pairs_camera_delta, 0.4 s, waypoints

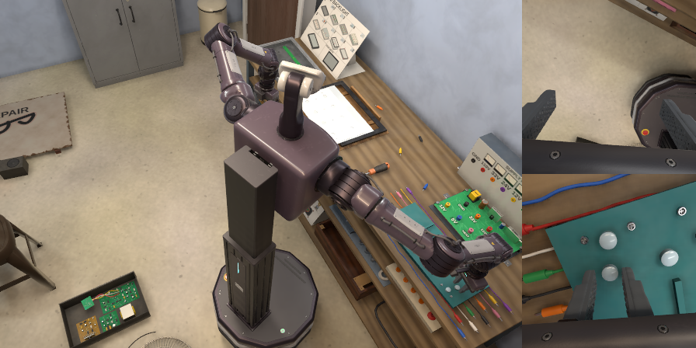R 723 406 1511, -2 62 79, -27 -76 59, 27. L 23 -309 1935, -2 62 78, 71 56 -42, 110. Base. Camera 2223, 2 -62 -78

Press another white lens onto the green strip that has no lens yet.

R: position x=+0 y=+7 z=+9 rotation rx=+0.0 ry=+0.0 rz=-0.1 grip=-18 | L: position x=+0 y=+0 z=+0 | base forward=+0 left=+0 turn_left=+0.0
